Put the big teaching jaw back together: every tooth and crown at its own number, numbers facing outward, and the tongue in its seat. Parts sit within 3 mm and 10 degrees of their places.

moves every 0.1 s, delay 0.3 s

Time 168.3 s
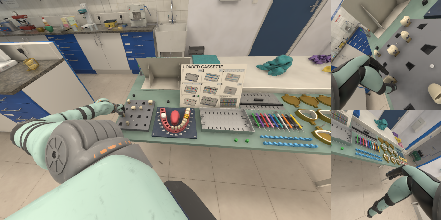C548 R616598249499600500578501562080t513490603i518589604m503590605e561614223 L418652382500600501491501400018t513481605i513440606m506463562e393575297 E552545

Lt500494500i500506500
Lt500498499i500502499
Lt501493498i501507498
Lt501488496i502512496m500500497
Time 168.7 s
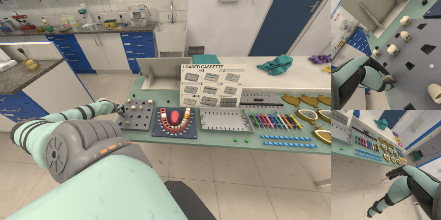C548 R616598249499600500578501562080t513490603i518589604m503590605e561614223 L418652382500600500490500400008t513475605i513445606m506463562e393574297 E552545

L501497499t501485495i502514495
L501493498
L500488498i502514495m500500497
L500482499
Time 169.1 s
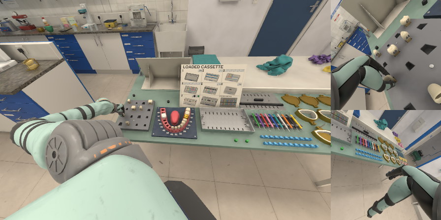C548 R616598249499600500578501562080t513490603i518589604m503590605e561614223 L418652382500600500490500400006t513473605i513447605m506463560e393574297 E552545

L501475499500501500500m500500497
L504468498500503500500e494477499
L510465495500505500500m500500498e495487494
L524469490500506499500e497505487
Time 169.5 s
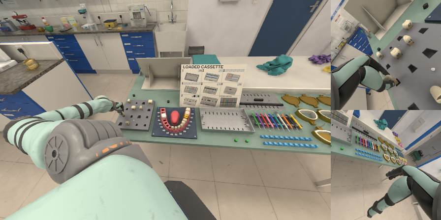C548 R616598249499600500578501562080t513490603i518589604m503590605e561614223 L418646382500600500490500400005t513473605i513447605m506463557e392571297 E552545

L537477485500507499500m500500498e501519488
L545486483500508500500e503518495
L549494482500508500500e504514502
L550499482500508500500m500499498
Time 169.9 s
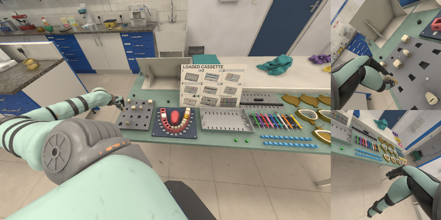C548 R616598249499600500578501562080t513490603i518589604m503590605e561613223 L424634380500600500484500401005t513473604i513447605m506463555e390566294 E552545

L550499482500508500500
L549498482499508499500
L549498481499508499500
L549498481500508500500
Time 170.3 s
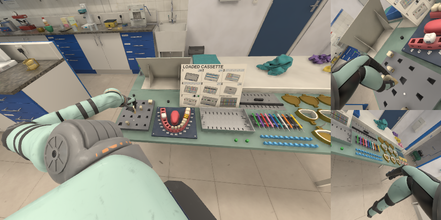C548 R616597249499600500578501562080t513490603i518589604m503590605e560613224 L447631371500600500471500404006t513473604i513447605m506462553e392573294 E552545

L549498481500508500500
L549498481500508499500
L549499481500508499500
L549500481499507499500
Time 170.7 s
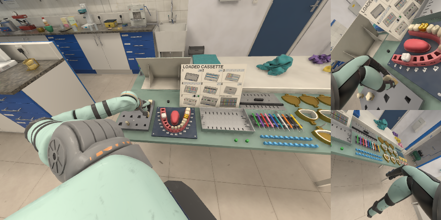C548 R616597249499600500578501562080t513490603i518589604m503590605e560613224 L469631364499600500459500409006t513473604i513447605m506462552e396578302 E552545

L546502482499507499500
L534507487500506500500
L520510491500505500500
L508506495
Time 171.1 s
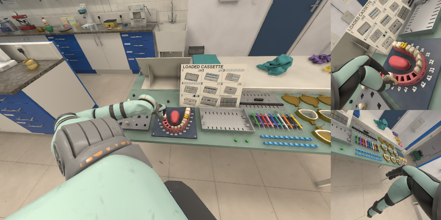C548 R616597249499600500578501562080t513490603i518589604m503590605e560613224 L491631356500600500449500414006t513473604i513447605m506462552e406586313 E552545

hold
hold
hold
L500507500500501499500
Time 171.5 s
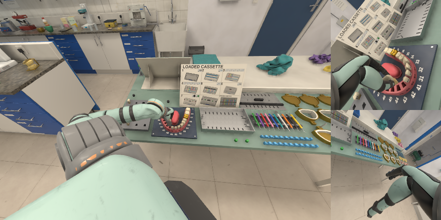C548 R615598249499600500578501562080t513490603i518589604m503590605e560613224 L499635353499600500444500417006t513473604i513447605m506462552e413591317 E552545

L500516500
L500520499
L500519499
L500516499
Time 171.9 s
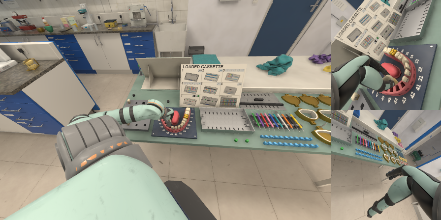C548 R616597249499600500578501562080t513490603i518589604m503590605e560613224 L499638353500600500444500417006t513473604i513447605m506462552e413592316 E552545

L499513499
L499510498
L500507498
L500504499
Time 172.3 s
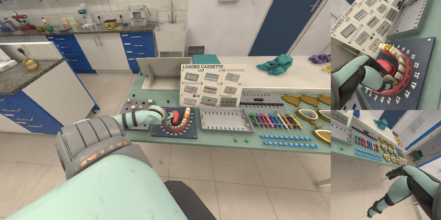C548 R616597249499600500578501562080t513490603i518589604m503590605e560613224 L499646353500600500444500417006t513473604i513448605m506462552e414596313 E552545

L500502499
L500501499
hold
hold
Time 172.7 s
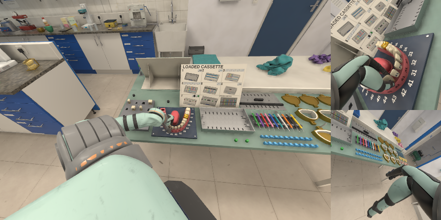C548 R616597249499600500578501562080t513490603i518589604m503590605e560613224 L499650353500600500444500417006t513473605i513448605m506462552e414598312 E552545

Lt501489497i502510497
Lt500496499i500504499
Lt500501500i500499500
Lt500501500i500499500
Lt500502500i500498500
Lt500502500i500498500
Lt500506500i500494500m500501502
Li500495500m500501505
Lm500502506
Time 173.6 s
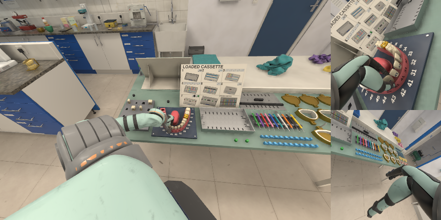C548 R616598249499600500578501562080t513490603i518589604m503590605e560613224 L499650353500600500444500417009t513476605i513446605m506462552e414598312 E552545

Lt500501500m499501506
L500497498m499500505
L500492498
L500486499m500500502
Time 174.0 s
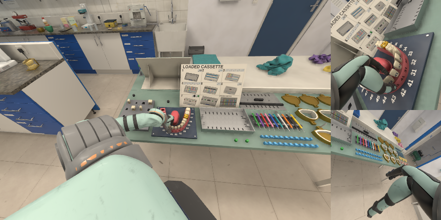C548 R616597249499600500578501562080t513490603i518589604m503590605e560613224 L499650353500600500444500417017t512481605i513441605m506463556e414598312 E552545

L500480499m500500502
L498475499t500502500i500498500m500500501
L486477501500497500500
L473482503500493500500i500498500
